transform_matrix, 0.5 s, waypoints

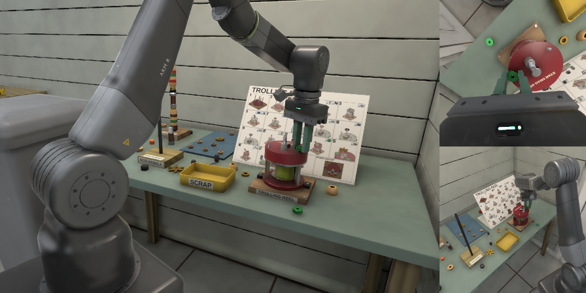R 614 -99 150, 0 0 -100, 28 96 0, 23. Base. Camera -113 -454 417, 70 63 -33, 67 -74 2
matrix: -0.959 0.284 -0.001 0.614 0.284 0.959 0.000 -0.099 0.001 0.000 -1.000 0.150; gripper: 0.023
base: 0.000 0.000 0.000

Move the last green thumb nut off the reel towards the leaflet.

matrix: -0.960 0.280 -0.002 0.614 0.280 0.960 0.000 -0.099 0.002 0.000 -1.000 0.150; gripper: 0.038
